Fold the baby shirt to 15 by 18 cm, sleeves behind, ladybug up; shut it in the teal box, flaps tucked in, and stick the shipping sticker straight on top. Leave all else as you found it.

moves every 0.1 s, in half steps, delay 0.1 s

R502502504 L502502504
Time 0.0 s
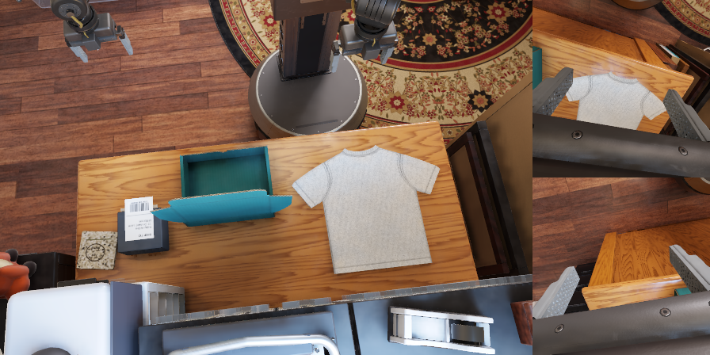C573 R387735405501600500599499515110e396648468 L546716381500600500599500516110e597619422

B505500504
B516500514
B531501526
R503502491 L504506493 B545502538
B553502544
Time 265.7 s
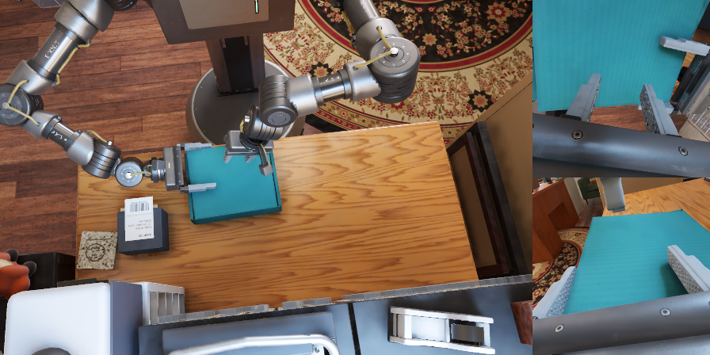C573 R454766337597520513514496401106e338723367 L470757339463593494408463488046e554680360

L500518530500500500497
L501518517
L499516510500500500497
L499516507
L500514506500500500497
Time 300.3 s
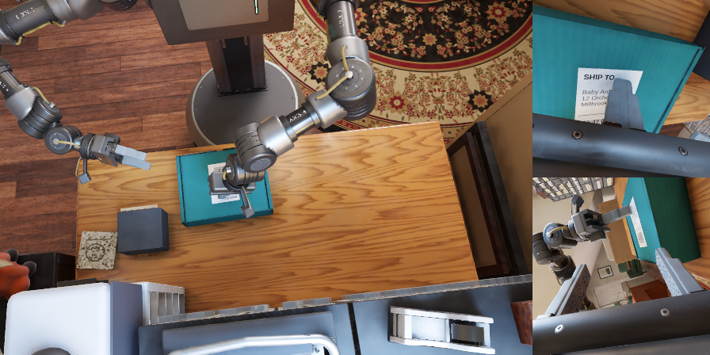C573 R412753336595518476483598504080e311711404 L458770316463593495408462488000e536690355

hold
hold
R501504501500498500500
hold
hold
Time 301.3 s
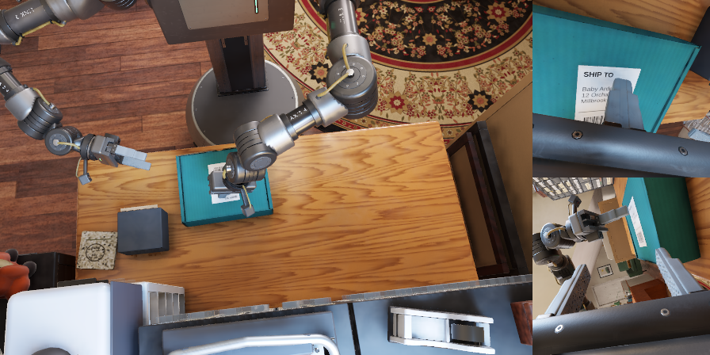C573 R412753335596518477483598504080e311711404 L459768316463593495408462488000e536688355

R500500503 L509470505500500500511
L512472505
L514474508500500503523
L523474511500500506500
L533474514500500506511
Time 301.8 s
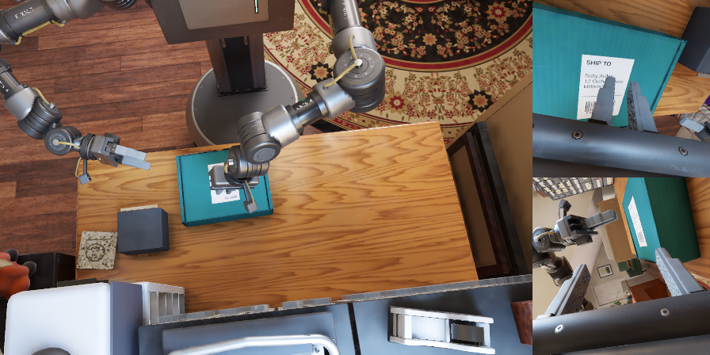C573 R412753336596518477483598504080e311711404 L461759317462592495408462488023e540683356

L542472517499500504500
L546472521499500504511
L552474524500500506500
L559476525500500506511
L567476527500502506500
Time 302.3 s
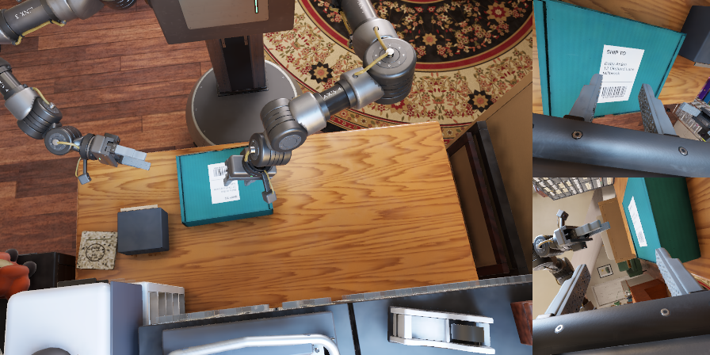C573 R412753336596518477483598504080e311711404 L472752321458590494410457488045e554680360

L573476530499502504512e569494529
L579478533500500503500e572492534
L583478534502500504511
L588478535500500506500
L593480538499500504511
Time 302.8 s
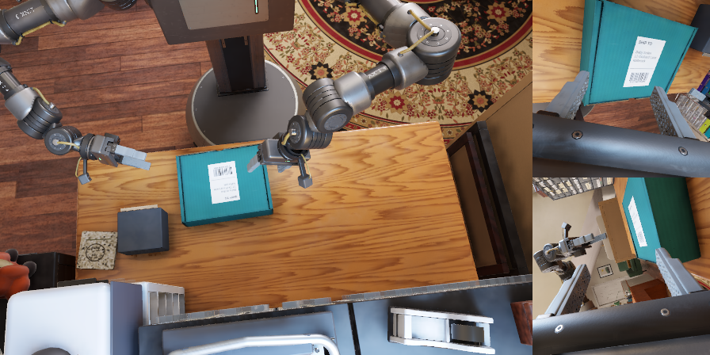C573 R412753336596518477483598504080e311711404 L491745328454589494412453489079e575677369

L599480540499500504500
L595482539502500504500
L563488526
hold
hold
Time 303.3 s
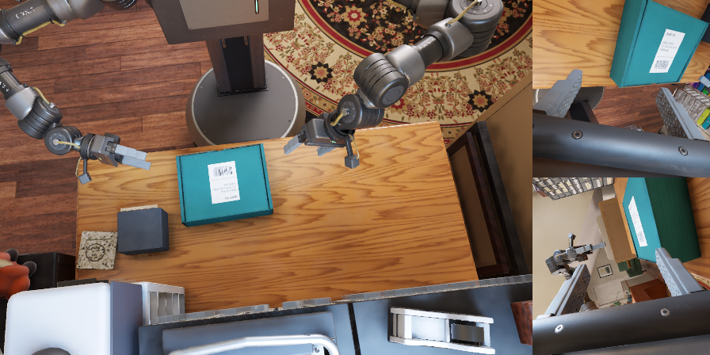C573 R412753336596518477483598504080e311711404 L514740336450587493414450488090e596678385

hold
hold
hold
hold
hold
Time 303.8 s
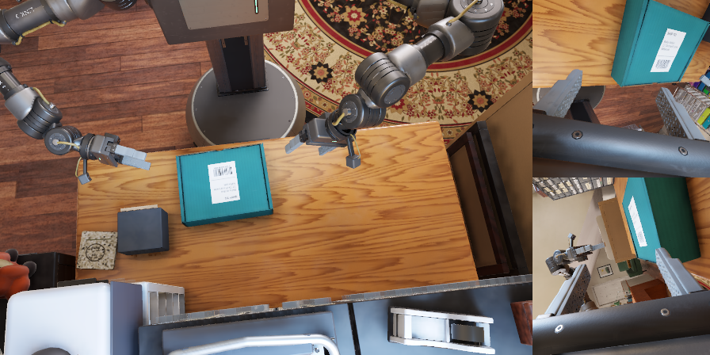C573 R412753336596518477483598504080e311711404 L514740336451587493414450488090e596678385

hold
hold
hold
hold
hold
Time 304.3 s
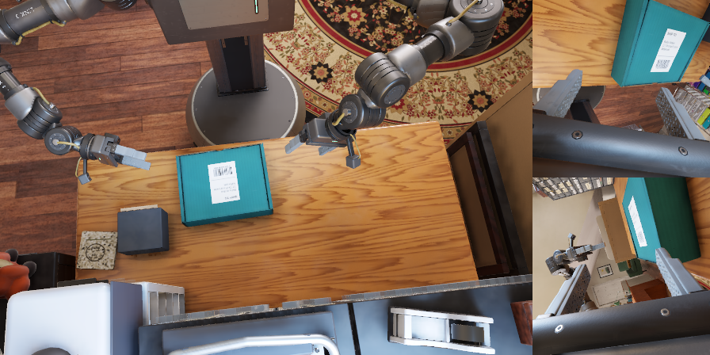C573 R412753336596518477483598504080e311711404 L514740336451587493414450488090e596678385

hold
hold
hold
hold
hold
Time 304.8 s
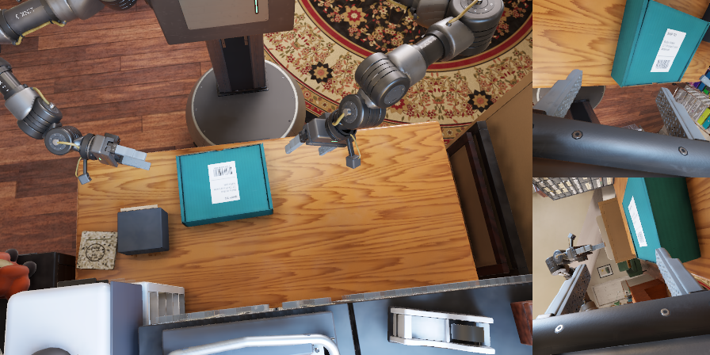C573 R412753336596518477483598504080e311711404 L514740336451587493414450488090e596678385

done
